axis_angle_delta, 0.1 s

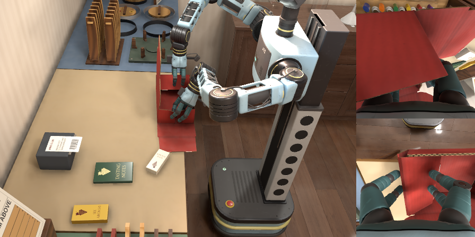R 444 -95 891, 0 5 -100, -5 100 5, 53, tips 19 -36 128, 19 33 127, -19 34 129, -19 -33 129. L 455 122 855, 48 28 -83, -9 96 27, 0, tips 18 9 129, 19 -6 127, -19 -1 124, -19 12 130. Base. Camera 518 1216 1803, -5 -75 -66, -100 2 5

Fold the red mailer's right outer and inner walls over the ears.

right position: 0.0 0.3 0.5; rotation: -1.00 -0.08 -0.01 2.9; gripper: 5.3; thumb: 0.0 0.0 -0.1; index: 0.0 -0.1 -0.1; middle: 0.0 -0.1 0.0; ring: 0.0 0.1 -0.1
left position: 0.0 0.0 -0.6; rotation: -0.18 0.97 -0.13 0.5; thumb: 0.0 -0.8 -0.4; index: 0.0 1.0 -0.5; middle: 0.0 1.0 -0.5; ring: 0.0 -1.7 -0.7
base: 0.0 0.0 0.0
